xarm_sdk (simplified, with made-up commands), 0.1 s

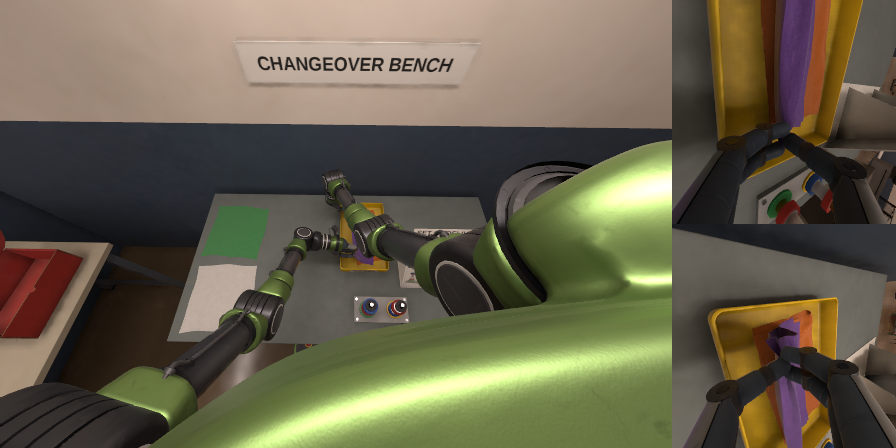R 581 -299 75, -24 -56 -79, -31 -73 61, 0, tips 0 -2 140, 12 5 144, -12 6 144. L 382 -215 76, -24 -57 -79, -30 -73 61, 0, tips 0 8 141, 12 -2 145, -12 -6 143. Base. Head -22 62. Camera 95 -26 981, 43 -17 -88, -37 -93 0
right.set_servo_cartesian([580.9, -298.6, 75.0, 142.2, 0.0, -22.8])
right.set_gripper_position(0)
right.move_thumb(0.0, -2.0, 139.9)
right.move_index(11.5, 5.2, 143.7)
right.move_middle(-11.5, 6.2, 144.1)
left.set_servo_cartesian([382.1, -215.2, 75.7, 142.2, 0.2, -22.6])
left.set_gripper_position(0)
left.move_thumb(0.0, 7.6, 141.4)
left.move_index(11.5, -2.2, 145.5)
left.move_middle(-11.5, -5.9, 143.0)
base.move(0.0, 0.0, 0.0)
head.move(-21.9, 62.0)

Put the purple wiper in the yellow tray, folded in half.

right.set_servo_cartesian([582.8, -294.7, 79.3, 142.2, 0.0, -22.8])
right.set_gripper_position(173)
right.move_thumb(0.0, -21.4, 145.2)
right.move_index(11.5, 20.0, 146.3)
right.move_middle(-11.5, 20.8, 146.4)
left.set_servo_cartesian([384.0, -211.5, 79.2, 142.2, 0.2, -22.6])
left.set_gripper_position(173)
left.move_thumb(0.0, 22.7, 145.7)
left.move_index(11.5, -21.6, 146.5)
left.move_middle(-11.5, -21.2, 146.6)
base.move(0.0, 0.1, 0.0)
